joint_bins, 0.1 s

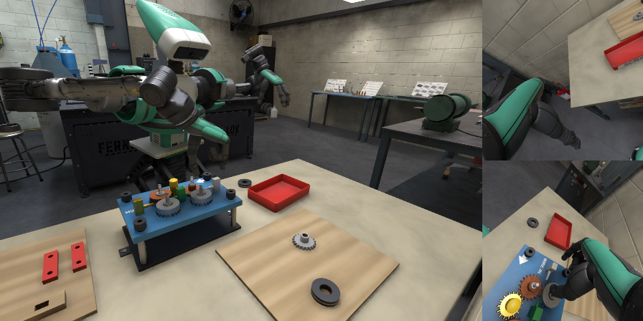R joints 130 77 -116 101 125 -67 -48, 479 -293 155, 1 1 -100, 40 92 1, 36, tips 15 11 125, 15 82 125, 6 44 74, -10 40 66, -21 39 59. L joints 90 78 -45 139 85 -97 57, 379 228 252, 1 0 -100, -100 0 -1, 96, tips 15 12 123, 21 -106 124, 4 -106 125, -13 -107 122, -28 -104 102. Torso joints 229. Base. Camera 828 -694 383, -51 78 -36, 83 55 3

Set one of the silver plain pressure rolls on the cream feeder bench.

126 128 129 120 130 123 119 96 128 128 128 128 128 128 128 128 128 128 128 128 128 128 128 128 128 128 128 128 128 128 255 128 128 128 128 128 128 128 128 128 128 128 128 128 128 128 128 128 128 128
